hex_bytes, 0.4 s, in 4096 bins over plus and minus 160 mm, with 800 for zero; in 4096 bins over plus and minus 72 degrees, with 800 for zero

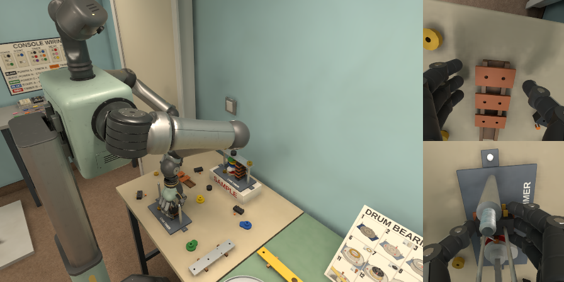R -164 879 842, 0 100 0, -78 0 -63, 46, tips 0 -31 145, 23 26 146, 0 33 147, -23 27 146. L -209 900 1177, -2 100 -2, 73 2 69, 77, tips 0 48 145, 23 -47 147, 0 -47 147, -23 -48 147. Base. Camera 939, 0 53 85, 100 0 0

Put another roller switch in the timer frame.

8088077B68008008009A18007E280280081D80080082D8048008118007FD8028E180680D7FF9018007D2800800859800800859800800899800800800800
